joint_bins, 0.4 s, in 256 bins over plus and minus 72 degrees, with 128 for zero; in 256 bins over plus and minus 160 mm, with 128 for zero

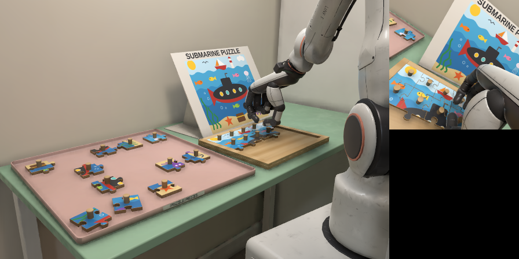R joints 35 13 117 47 34 -91, 578 -233 52, 5 2 -100, 100 5 5, 9, tips 25 45 155, 25 89 157, 9 61 103, -14 56 89, -31 55 82. Torso joints 372. Base. Camera -204 538 374, 80 -53 -30, -55 -83 -1

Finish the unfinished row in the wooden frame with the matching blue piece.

111 121 135 127 131 123 17 128 128 128 128 128 128 127 129 130 128 128 129 128 128 129 128 128 128 128
